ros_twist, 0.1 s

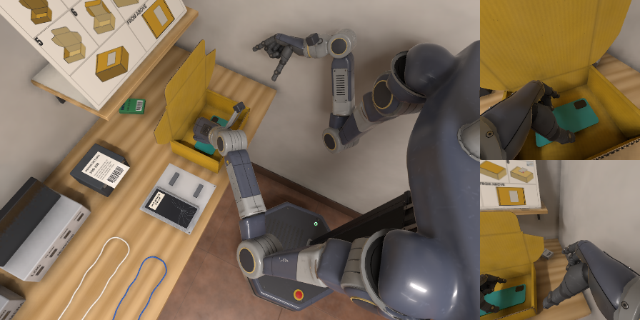R 427 -344 232, 46 39 -80, 78 -60 16, 72, tips 15 -12 123, 15 106 124, 6 44 75, -10 40 67, -21 39 60. L 526 -152 51, -3 -48 -88, -100 7 0, 57, tips 15 4 124, 15 -94 127, 6 -44 74, -10 -41 64, -22 -40 58. Base. Camera 340 335 889, 6 -44 -90, -93 -35 11

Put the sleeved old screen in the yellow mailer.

right_twist: {linear: {x: 0.000, y: 0.000, z: 0.000}, angular: {x: 0.00, y: 0.00, z: 0.00}}
right_gripper: {position: 0.072}
right_thumb: {thumb_x: 0.000, thumb_y: 0.000, thumb_z: 0.000}
right_index: {index_x: 0.000, index_y: 0.000, index_z: 0.000}
right_middle: {middle_x: 0.000, middle_y: 0.000, middle_z: 0.000}
right_ring: {ring_x: 0.000, ring_y: 0.000, ring_z: 0.000}
right_little: {little_x: 0.000, little_y: 0.000, little_z: 0.000}
left_twist: {linear: {x: -0.008, y: 0.004, z: 0.030}, angular: {x: 0.00, y: 0.00, z: 0.00}}
left_gripper: {position: 0.057}
left_thumb: {thumb_x: 0.000, thumb_y: 0.000, thumb_z: 0.000}
left_index: {index_x: 0.000, index_y: 0.000, index_z: 0.000}
left_middle: {middle_x: 0.000, middle_y: 0.000, middle_z: 0.000}
left_ring: {ring_x: 0.000, ring_y: 0.000, ring_z: 0.000}
left_little: {little_x: 0.000, little_y: 0.000, little_z: 0.000}
cmd_vel: {linear: {x: 0.000, y: 0.000}, angular: {z: 0.00}}
